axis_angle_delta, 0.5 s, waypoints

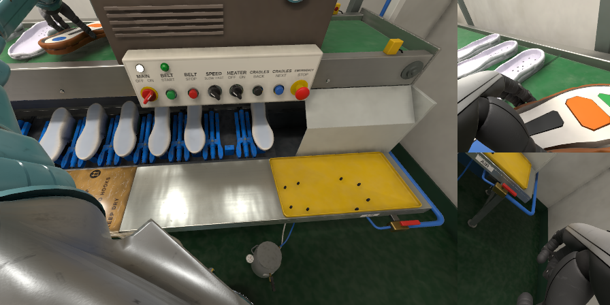R 409 -512 111, 6 -14 -99, 95 32 1, 30, tips 16 16 107, 16 78 107, 6 43 74. L 412 836 365, 48 14 -87, 29 -96 0, 81, tips 15 2 125, 21 -93 125, 3 -93 126. Base. Head 36 50. Camera 137 46 587, 52 38 -77, 59 -81 0

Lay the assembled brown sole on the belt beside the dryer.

right position: 0.0 0.0 -0.1; gripper: 3.0; thumb: 0.0 0.0 0.0; index: 0.0 0.0 0.0; middle: 0.0 0.0 0.0
left position: 0.2 0.1 -1.6; rotation: 0.44 0.64 0.63 1.5; gripper: 6.6; thumb: 0.2 -3.7 -0.1; index: -0.1 3.0 -0.2; middle: 0.0 1.4 -0.1
base: 0.0 0.0 0.0
head: -0.2 0.0
